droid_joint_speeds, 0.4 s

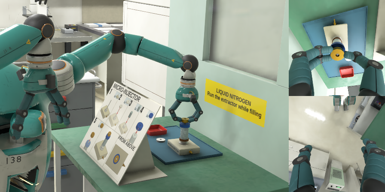R joints 107 56 -51 110 116 -111 -5, 354 -114 325, 0 0 -100, 0 100 0, 126, tips 0 -75 146, 12 74 147, -12 74 147. L joints 88 117 -100 81 -68 75 -154, 284 680 127, -1 0 -100, -68 -73 0, 24, tips 0 24 129, 12 -17 130, -12 -17 130. Torso joints 476. Base. Camera 1189 -831 696, -57 78 -26, 80 60 3

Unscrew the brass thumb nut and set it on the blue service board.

[0.00, 0.00, 0.00, 0.00, 0.00, 0.00, 0.00, 0.00, 0.000, 0.000, 0.000, 0.000, 0.000, 0.000, 0.000, 0.000, 0.000, -0.19, 0.01, 0.16, 0.01, 0.04, -0.03, 2.07, 0.94, 0.000, -0.001, 0.003, 0.000, 0.002, 0.000, 0.000, 0.004, -0.001, 0.000, 0.000, 0.000, 0.000]
